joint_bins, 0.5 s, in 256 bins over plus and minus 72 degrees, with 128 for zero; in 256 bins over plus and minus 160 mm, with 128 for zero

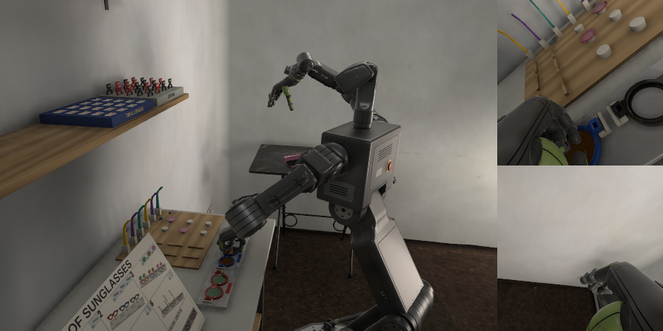R joints 118 43 -78 100 -95 97 -124, 477 -180 454, 0 0 -100, 100 0 0, 96, tips 15 -12 123, 21 106 124, 4 106 125, -13 107 122, -28 104 102. L joints 28 76 -73 135 9 -77 105, 321 323 10, 1 0 -100, -87 -49 -1, 3, tips 17 -33 103, 19 -59 104, 6 -43 74, -10 -40 66, -21 -39 59. Torso joints 454. Base. Camera -479 1206 782, 60 -73 -34, -77 -64 1

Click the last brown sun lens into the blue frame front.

128 128 128 128 128 128 128 255 128 128 128 128 128 128 128 128 128 128 128 128 128 128 128 128 128 128 127 127 128 128 45 128 129 129 127 126 129 128 128 128 128 128 128 128 128 128 128 128 128 128
